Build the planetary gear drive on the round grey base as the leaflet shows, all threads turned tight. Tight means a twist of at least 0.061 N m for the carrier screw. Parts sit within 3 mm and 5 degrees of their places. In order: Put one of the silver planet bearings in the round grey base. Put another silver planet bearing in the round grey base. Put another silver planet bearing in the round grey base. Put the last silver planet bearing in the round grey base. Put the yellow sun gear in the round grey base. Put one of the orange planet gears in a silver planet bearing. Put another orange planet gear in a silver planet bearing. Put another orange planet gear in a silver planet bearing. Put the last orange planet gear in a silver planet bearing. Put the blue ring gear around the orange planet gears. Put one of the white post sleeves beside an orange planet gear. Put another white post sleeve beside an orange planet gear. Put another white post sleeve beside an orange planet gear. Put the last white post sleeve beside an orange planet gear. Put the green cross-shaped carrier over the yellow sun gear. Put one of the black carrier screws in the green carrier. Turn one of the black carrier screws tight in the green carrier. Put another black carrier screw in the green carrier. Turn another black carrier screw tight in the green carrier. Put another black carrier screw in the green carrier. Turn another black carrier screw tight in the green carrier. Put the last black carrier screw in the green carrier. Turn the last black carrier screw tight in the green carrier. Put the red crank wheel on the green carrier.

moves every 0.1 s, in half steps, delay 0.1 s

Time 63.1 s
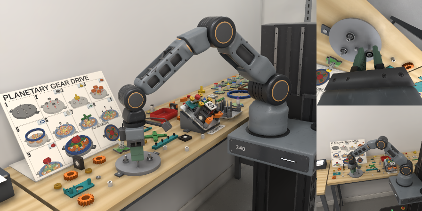C517 R477608470500600500506500400021e545518499

hold
R498504500
R498508500
R498510500
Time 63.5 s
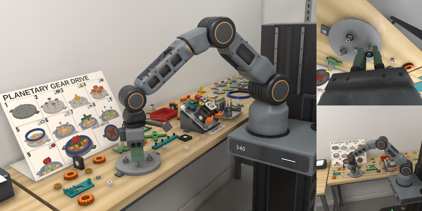C517 R477609469500600500506500400021e545518499

R500508500
R500508500
R500508500
R500510500
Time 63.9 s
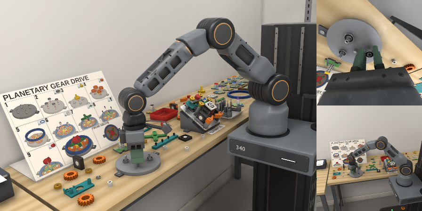C517 R477610469500600500506500400021e544519499

R500514500
hold
hold
R502506500500500500510
R502502500500500500507
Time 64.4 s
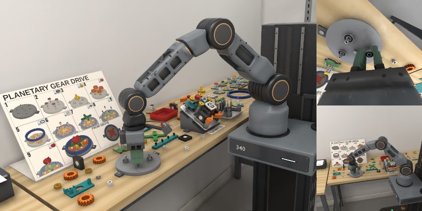C517 R477611469499600500506500400021e544519499

R502500500
hold
hold
hold
hold
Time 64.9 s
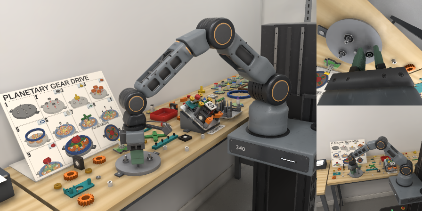C517 R477611470499600500506500400027e544519499

hold
hold
R498490500
R496484499500500500485
R498488500
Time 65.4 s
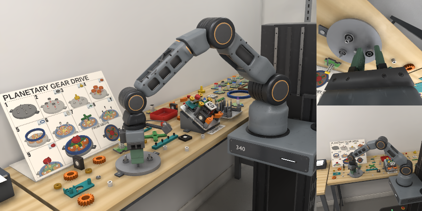C517 R477610469500600500506500400028e544518499

hold
R500498500
hold
hold
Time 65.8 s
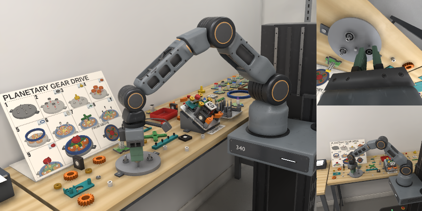C517 R477609469500600500506500400014e544518499

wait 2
R500506500
R500514500
R500516500
R500520500
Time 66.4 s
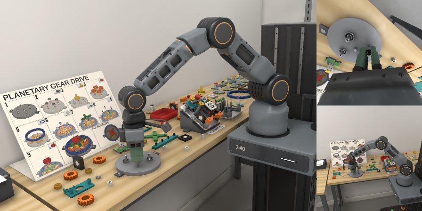C517 R477609469499600500506500400013e544518499

R500528500
R500530500
R500532500
R500532500
